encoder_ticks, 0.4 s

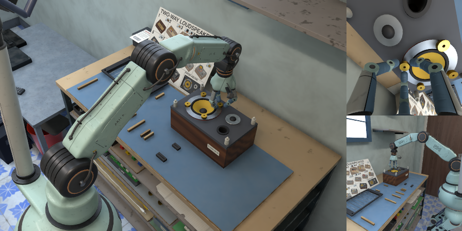R joints 0 45 63 0 66 -117, 626 0 159, 0 1 -100, -46 89 0, 28, tips 0 -21 146, 19 11 147, -19 11 146. Torso joints 288. Base. Camera -233 -644 1115, 49 52 -70, 73 -68 0
2049,2554,2760,2052,2797,712,28,0,-21,146,19,11,147,-19,11,146,288,0,0,2048

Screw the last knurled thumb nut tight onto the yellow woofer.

2048,2558,2759,2050,2794,164,17,0,-15,146,13,8,147,-14,8,146,288,0,0,2048
